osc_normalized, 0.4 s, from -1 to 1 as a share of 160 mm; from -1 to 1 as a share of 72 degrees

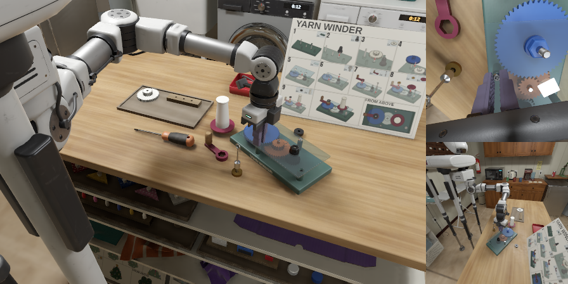R 631 -298 891, 1 1 -100, 94 -34 0, 9. Base. Camera -60 -451 1470, 71 29 -64, 37 -93 -1

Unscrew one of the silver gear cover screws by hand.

[0.000, 0.000, 0.000, -0.001, 0.000, 0.026, 0.56, 0.000, 0.000, 0.000]
